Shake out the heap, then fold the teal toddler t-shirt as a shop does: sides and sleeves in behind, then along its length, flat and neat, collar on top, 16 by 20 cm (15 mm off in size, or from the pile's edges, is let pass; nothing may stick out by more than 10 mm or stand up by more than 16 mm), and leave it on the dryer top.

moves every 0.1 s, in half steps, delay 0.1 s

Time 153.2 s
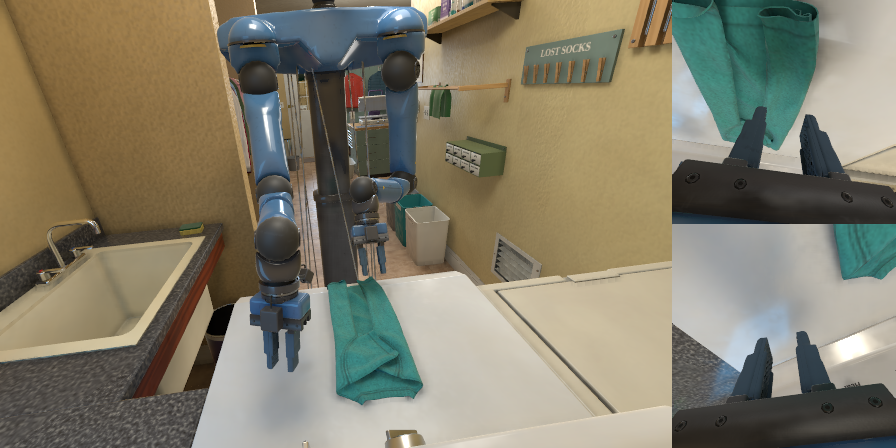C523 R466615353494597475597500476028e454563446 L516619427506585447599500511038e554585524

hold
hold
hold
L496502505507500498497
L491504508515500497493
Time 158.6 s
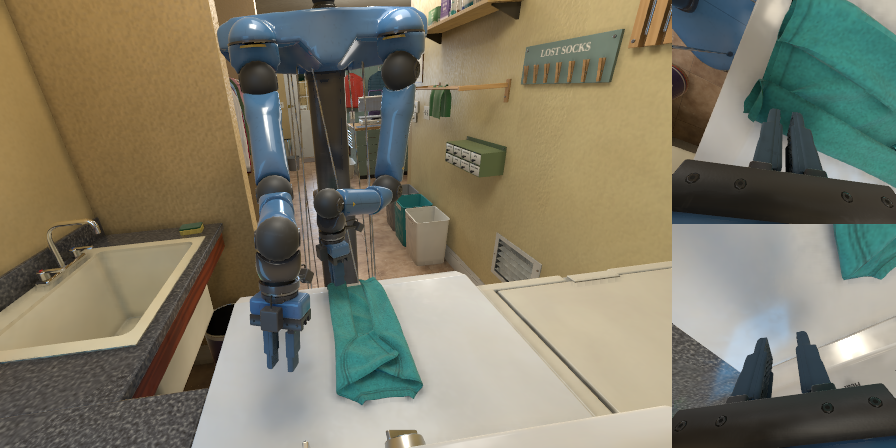C523 R466615353494597475597500476028e454563446 L490627432502600499536498407011e535582496

L484510497502534504497
L490508497502528501500
L493504497500518500500
L496502499500510500500
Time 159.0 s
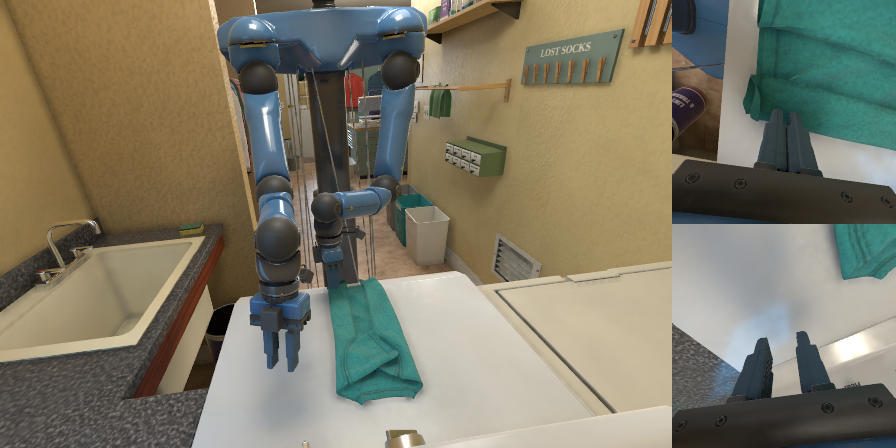C523 R466615353494597475597500476028e454563446 L488629431500600500515500401006e534582495

hold
hold
L499514504
L498528506
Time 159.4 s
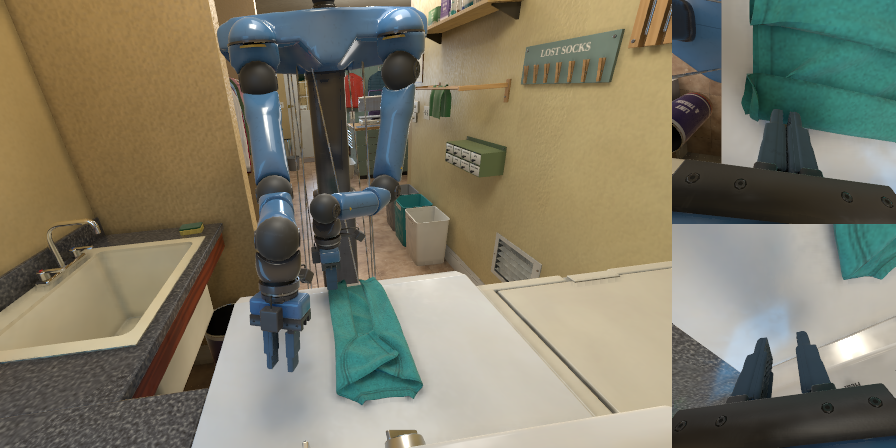C523 R466615353494597475597500476028e454563446 L487630431500600500511500401006e534582495

L499528504
L499518502
hold
L499502502502500501507
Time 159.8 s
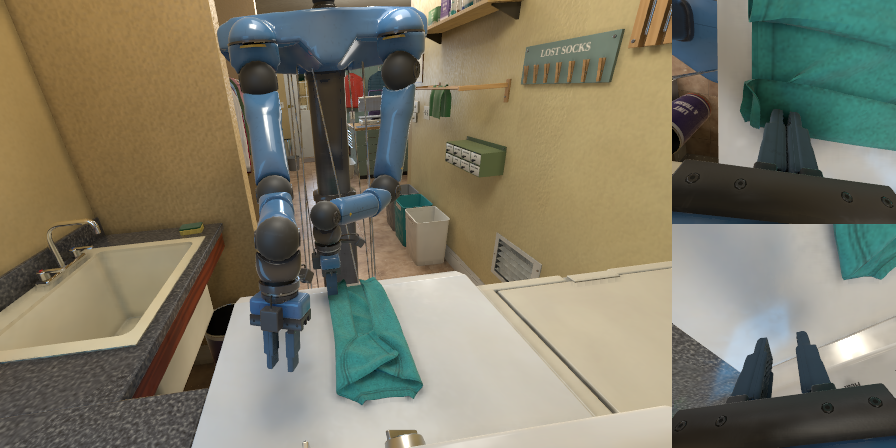C523 R466615353494597475597500476028e454563446 L487635432500600500511500401006e534582496

L500500503503500503500
L501500506506500502514
L498498509
L498498509501500498521
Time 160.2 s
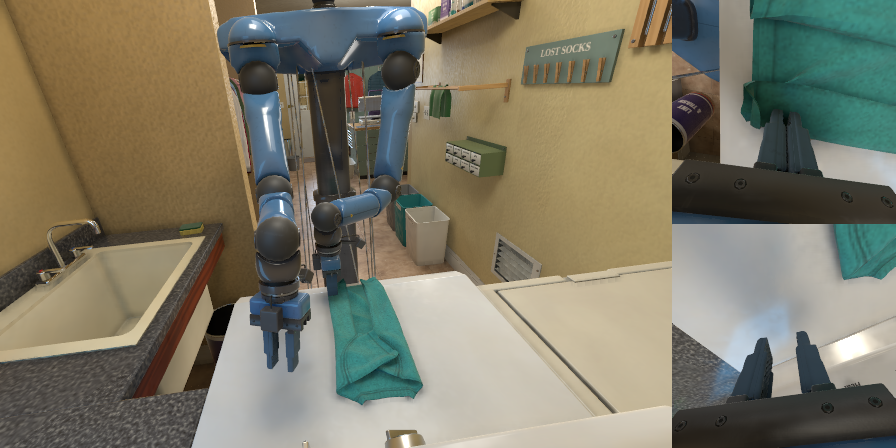C523 R466615353494597475597500476028e454563446 L487635432499600502511502401006e534582495

L498500509498500499500
L499500507496500499507
L501500508493500499500
L500500510493500499507
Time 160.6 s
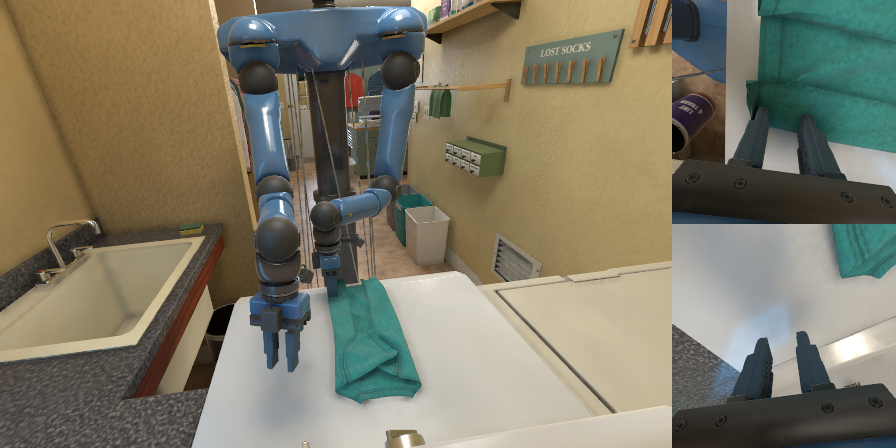C523 R466615353494597475597500476028e454563446 L486635434500600501511501401034e535583497

L498502509493500499500
L499502507491500498507
L499502507490500500500
L499502507490500500500
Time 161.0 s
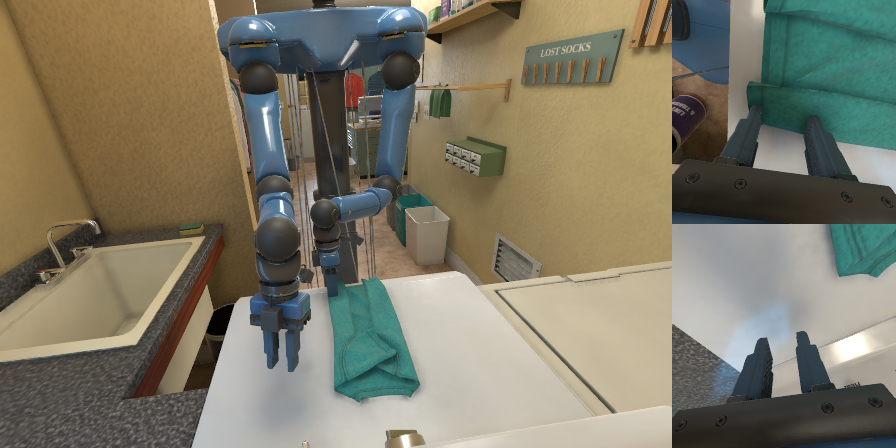C523 R467615353494597475597500476028e454563446 L486635436501600495511495401048e536583500

L499500504
hold
hold
hold
L500476500
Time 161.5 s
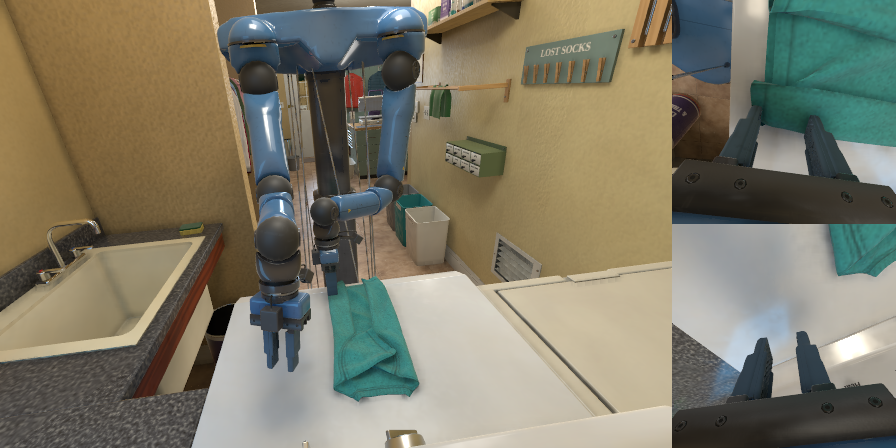C523 R466615353494597475597500476028e454563446 L486636437501600491511491401048e538584503

L502452501500498500497
R500498500502498501500 L503452500502488501500
R502498501503496500500 L505464494503476503500
R504500501503496497500 L510472485503468505500
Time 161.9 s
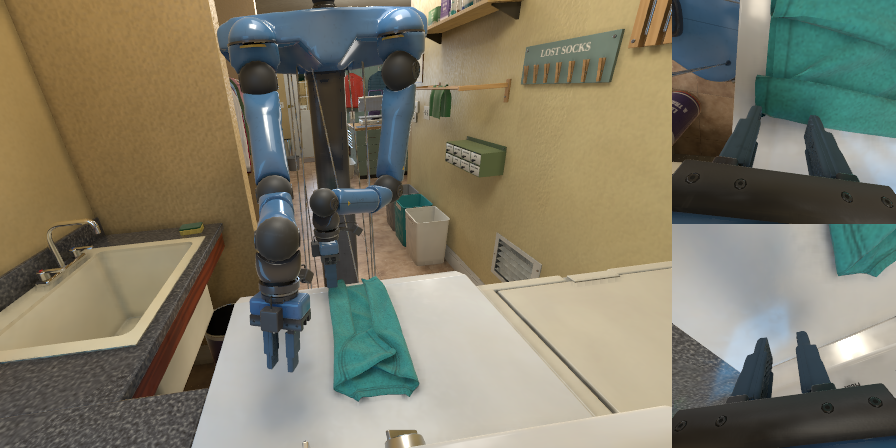C523 R466615353494597475597500477028e454563445 L486628437501600491515491401048e537584502

R504502501503496497500 L516476477503466505500
R507502501504496498500 L525480469505466504500
R507502501504496498500 L530482463506466505500
R509500502503496497500 L533486455505466507500
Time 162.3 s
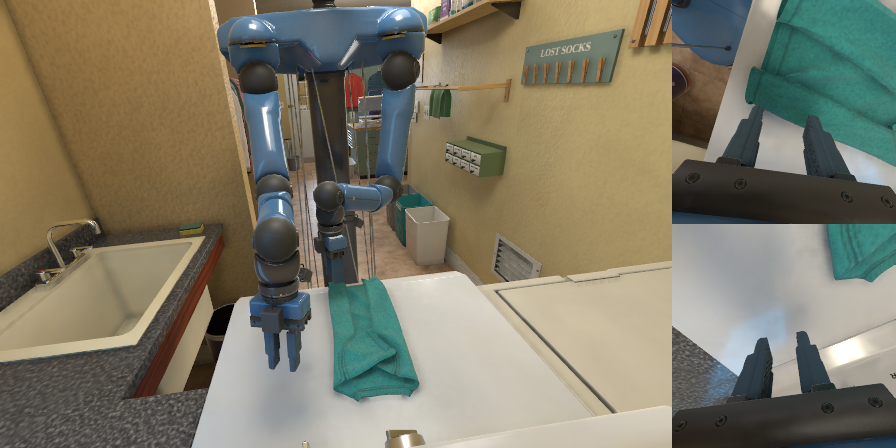C523 R467615353496597477598499480028e454562444 L490623432499600494539495408045e536583498

R509500502503496497500 L537488450503466505497
R512500502504494498500 L538488449503466505500
R512502502 L540490447503464505496
R512502502501496498500 L539492444502464504500
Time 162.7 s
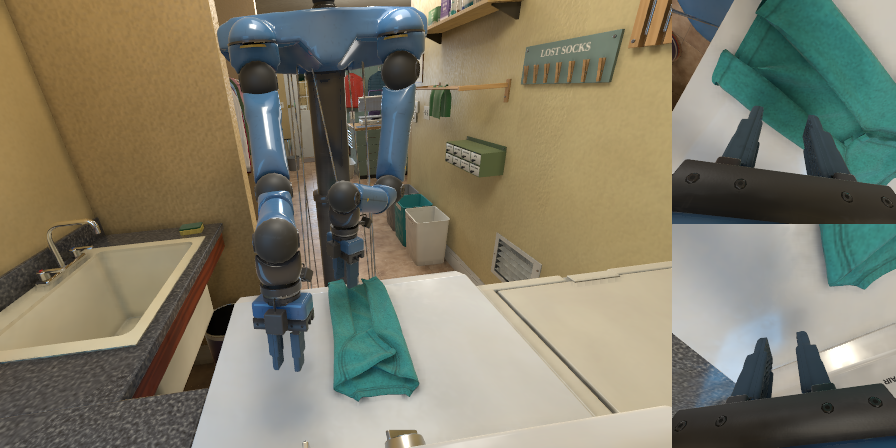C523 R470616353499598480599497483028e454561443 L498620421495600497562501421045e536581491

R512502502503494497500 L539496444503466503500
R513502503505494497500 L537496445505466504500
R513504503505494497503 L535498446503466505497
R515504504507492495500 L538500446503466505500
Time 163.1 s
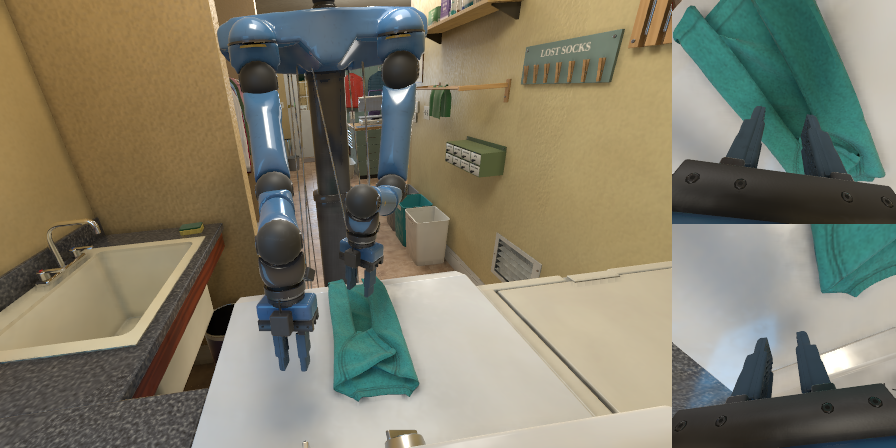C523 R472616353502598482599496487028e455560442 L506619409493600499580505441041e537578482

R515504507507490495500 L541500446503466505500
R517504511507488495500 L541498443503466505500
R518508512508488493500 L540500440503466505496
R521508512508488493500 L540500437502464504500
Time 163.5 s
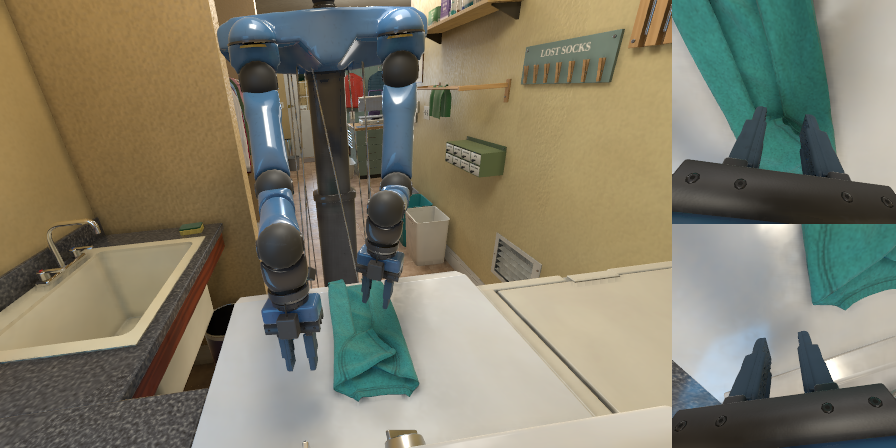C523 R476618355506599487600493494031e455558441 L514619396489599500593511464038e539574473

R520510513508490493500 L540502434502464504500
R524512514508490493500 L537502432503466505500
R526514516508488493500 L533504429503468505500
R529516515508488493500 L527510424502470504500
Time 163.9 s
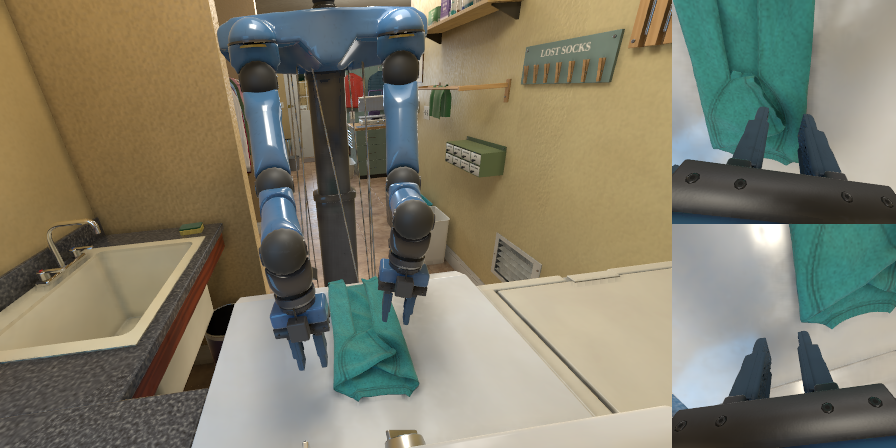C523 R481620357512599494599488502031e456557439 L523620382485599499598515490034e542567461

R529518515509488495500 L522518425500476503497
R526516513507490495500 L513520439502484501497
R520514511503494497500 L508518458502490501497
R509508508501498498500 L502510478
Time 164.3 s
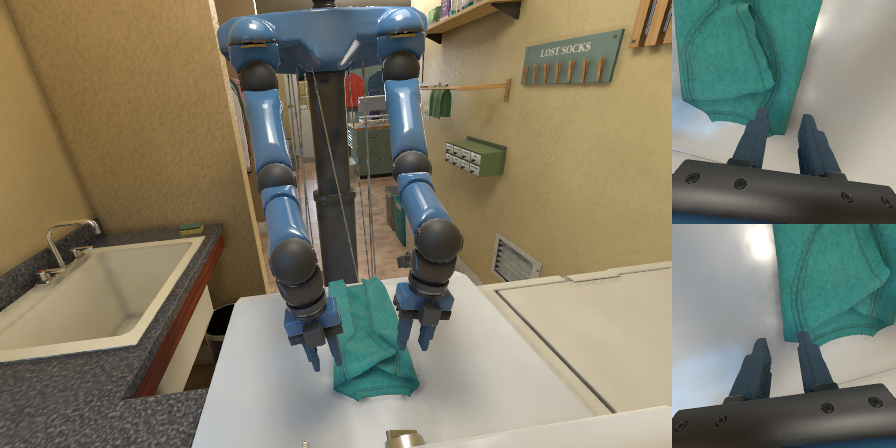C523 R487624360517599501598483510031e458554437 L528623366483599499598517509031e544552446

R502500504
hold
hold
hold
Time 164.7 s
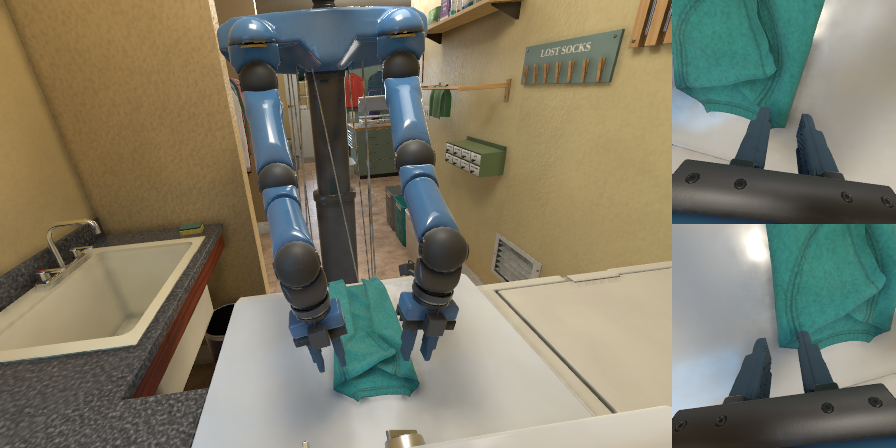C523 R488625361517598502598483510031e459554437 L528625363482598498598518511031e544547441

hold
hold
hold
Re501506498 L500498500e501516506
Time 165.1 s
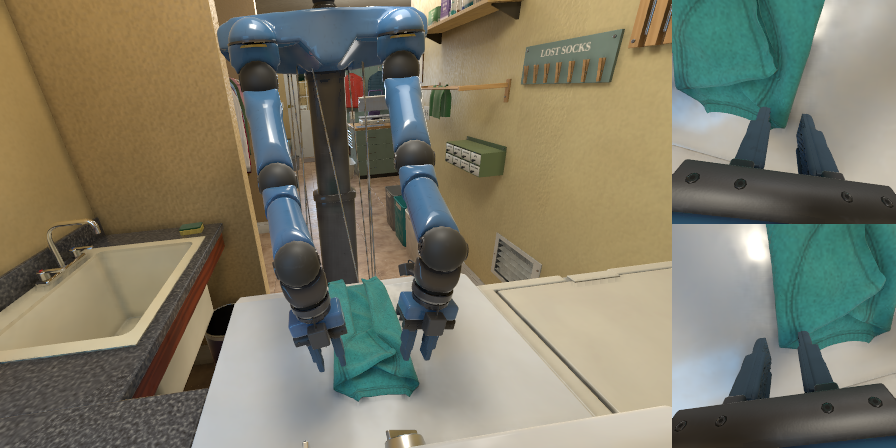C523 R488625361517598502598483510031e459554437 L528625363483598498598518511031e544547442

Re500514500 Le501528508
Re499526502 Le501540511
R500498500e500518500 Le501532508
Re500540503 Le500556513
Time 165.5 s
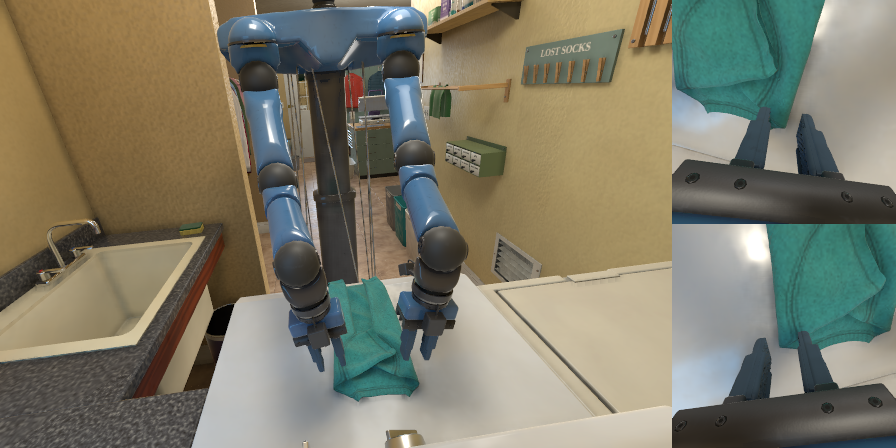C523 R488625361517598502598483510031e459554437 L528624363483598498598518511031e544547442

Re499550504 L502498501500500500500e500562513
Re500544503 Le501552508
Re500540500 Le499544504
Re501538498 Le500542503
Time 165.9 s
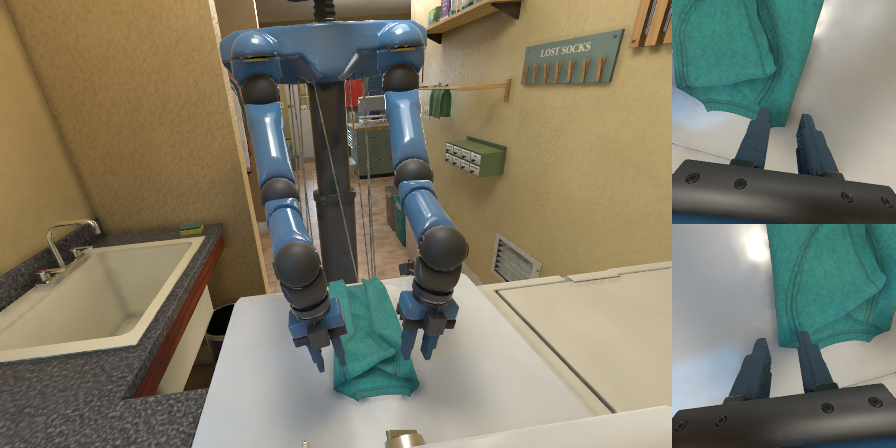C523 R488625361517599501598483510031e459563438 L528624363483598498598518510031e544559444

Re501536498 Le500540500
Re501536496 Le500538500
Re501534496 Le500538497
Re501534496 Le500536497
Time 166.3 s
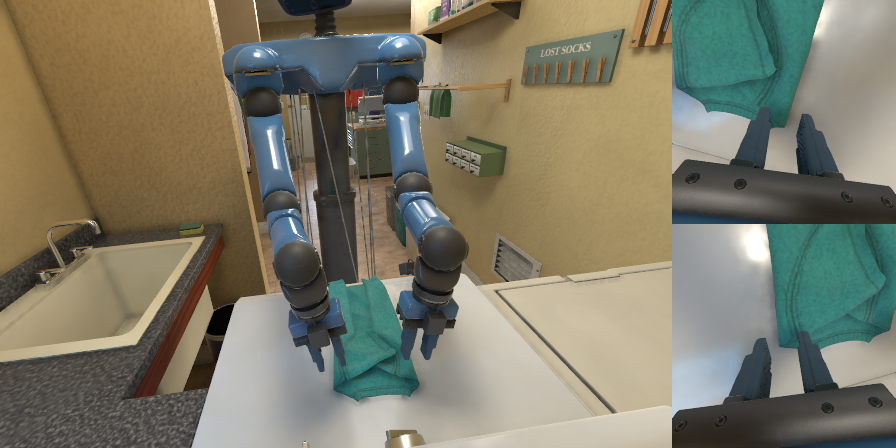C523 R488625361517599502598483510031e459572438 L528624363483598498598518511031e544568444

Re502532494 Le499534494
Re502532494 L499500502e500534497
Re502530494 Le500534497
Re503530493 Le499532494
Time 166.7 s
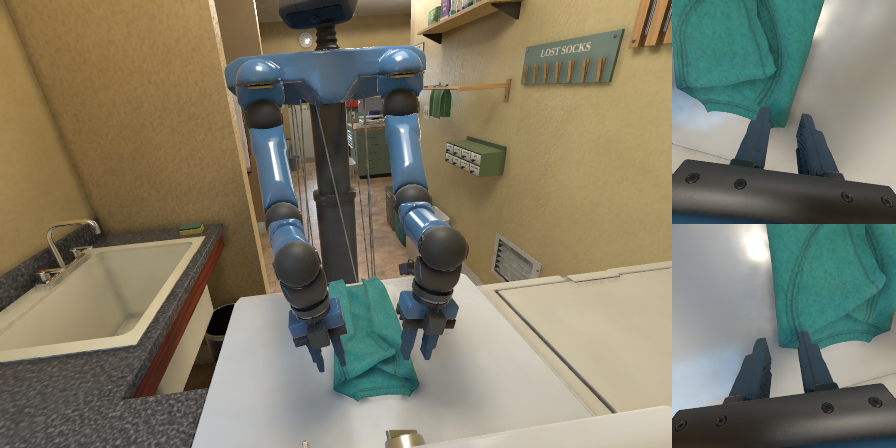C523 R488625361517599502598483510031e459579437 L528624363483598498598518511031e544576444

Re502530491 L500500500e499532494
Re502528491 Le499530494
Re502520494 Le499522494
R502500501e501512496 Le500514497
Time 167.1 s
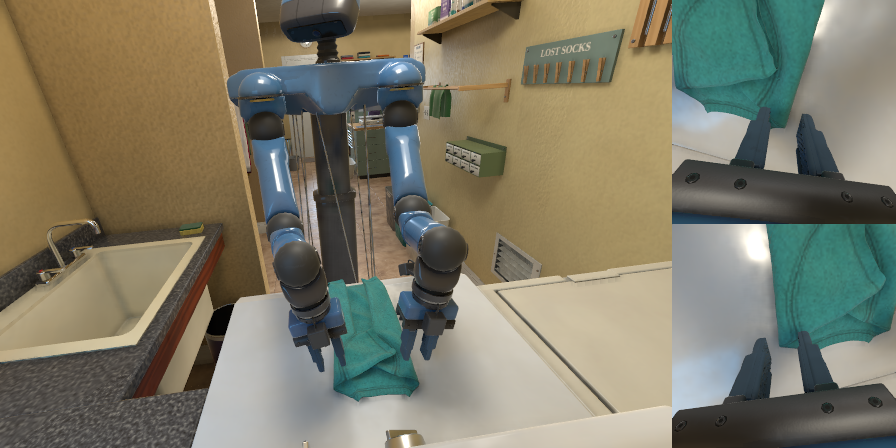C523 R488625361517599502598483510031e459587435 L528625363483598498598518511031e544584443

Re501508496
L500502503
hold
hold
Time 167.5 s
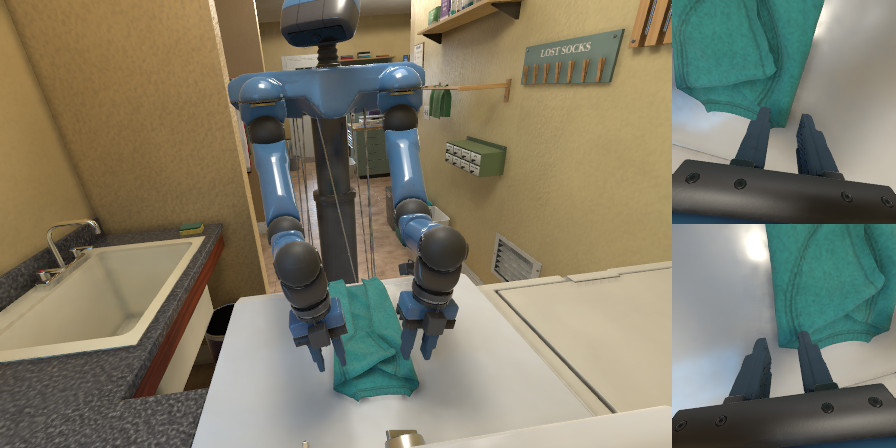C523 R488625361517599502598483510031e459588435 L528625363483598498598518510031e544585442

hold
R500514503500508503500 L498514499500506497500
R503528505500516503500 L497526497501512496500
R505534504499514504500 L496532499501510496500
R502534501499506504500 L498532499500504497500
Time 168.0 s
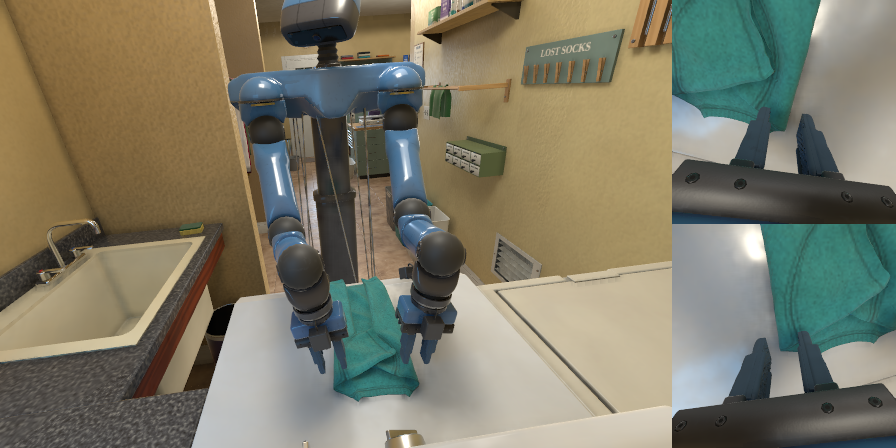C523 R489628362516599501599484504031e460590436 L528628363484599499599516506031e543584442

R502530501500500503500 L500530500500500497500
R500524503 L502526501
R500518500 L500520503
R500514500 L500512500
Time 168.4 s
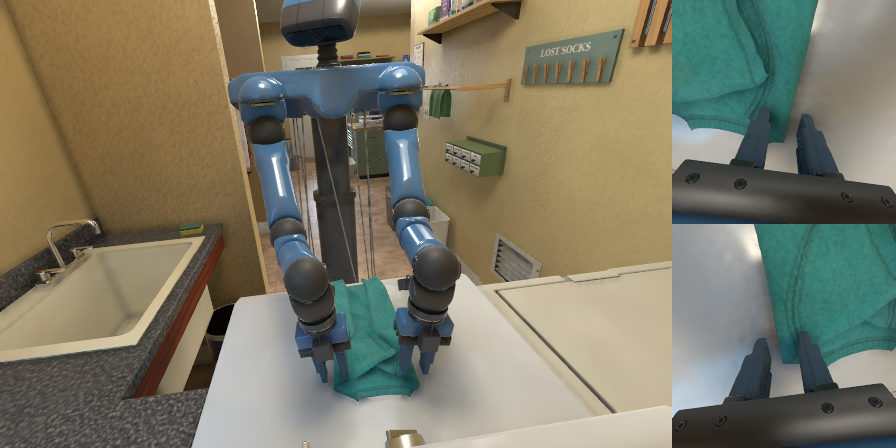C523 R489634362514599500599486502031e460591438 L527634363486599499599514505031e543585443

L500504500
L500500500
hold
R499500502500500500495 L500500500500500500495
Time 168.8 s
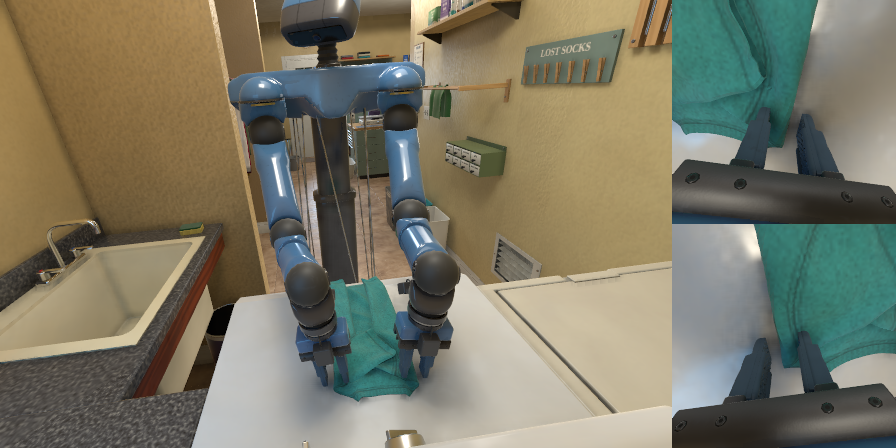C523 R489636362514599500599486502031e460591438 L527636363486599499599514505031e543585443

hold
R500500500
hold
hold
hold
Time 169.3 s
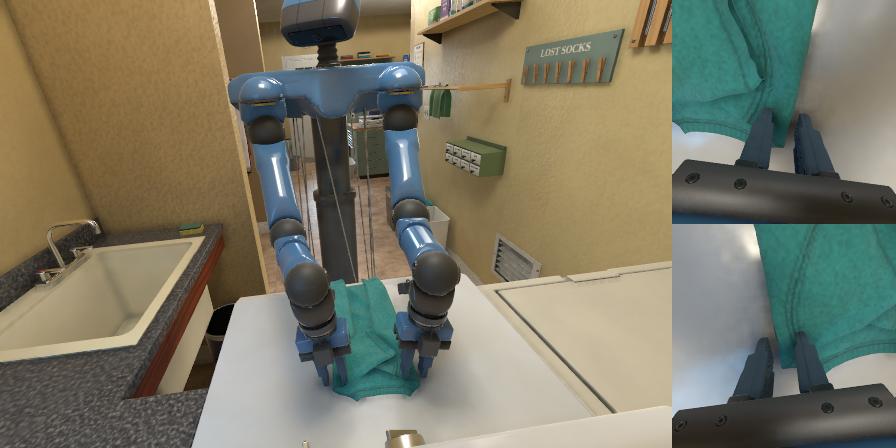C523 R489636362514599500599486502026e460591438 L527636363486599499599514505026e543585443

R502500501500500500495 L500498500500500500495
R502500501500500497500 L497498500500500503500
R504500501499500494495 L494500501499500507495
R504498501501500493500 L494500501498500509500
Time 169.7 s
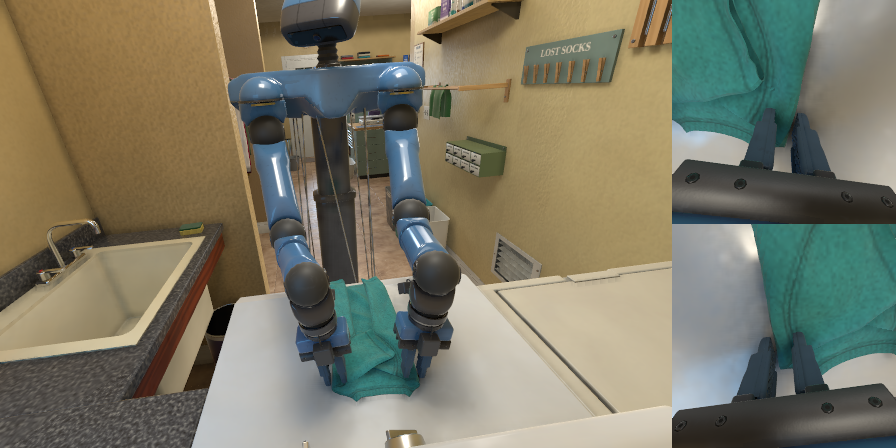C523 R489636362515599500599485502016e460591438 L527636363484599499599516505016e543585443

R507498501500500490495 L494500501498500509495
R506500499500500490500 L494498501500500510500
R504500501500500490496 L493498499500500510497
R504500501500500487500 L493500499498500512500
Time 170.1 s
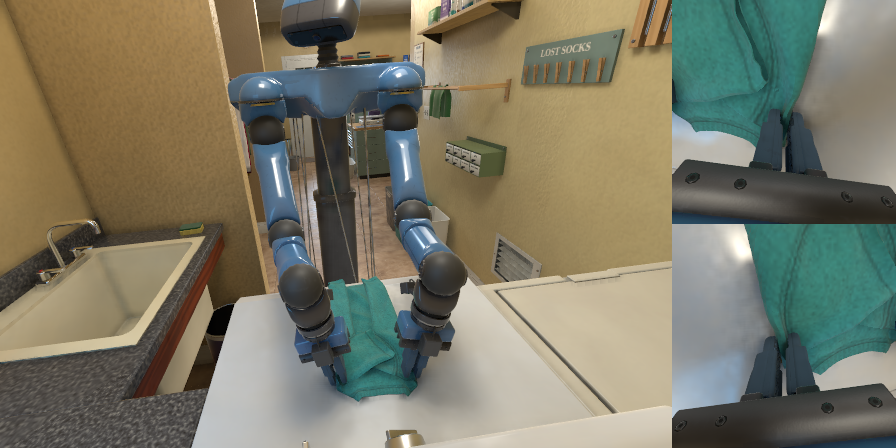C523 R490636362522598501598478502006e459592438 L526636363477597499597523505007e544586443

R504500501501500486495 L494500501500500513495
R506500499501500486500 L496500499499500514500
R506502499500500487500 L496502499499500514500
hold
